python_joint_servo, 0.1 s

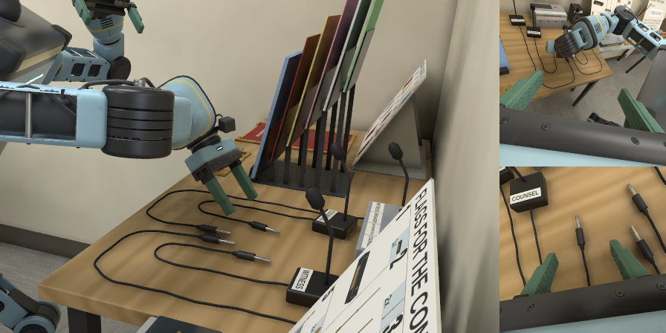R joints 121 11 -100 96 -127 101 120, 574 -66 50, 53 -37 -76, -58 -81 -1, 76. L joints 90 60 9 143 120 -85 -149, 302 202 354, 39 -77 -50, -84 -52 14, 110. Torso joints 336. Camera 489 -965 434, 10 94 -33, 99 -9 6
right.servo_j([2.118, 0.197, -1.738, 1.680, -2.212, 1.769, 2.100])
right.gripper.move(0.076)
left.servo_j([1.568, 1.047, 0.153, 2.490, 2.098, -1.486, -2.604])
left.gripper.move(0.110)
torso.move(0.336)

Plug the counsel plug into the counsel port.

right.servo_j([2.105, 0.204, -1.750, 1.652, -2.231, 1.739, 2.082])
right.gripper.move(0.043)
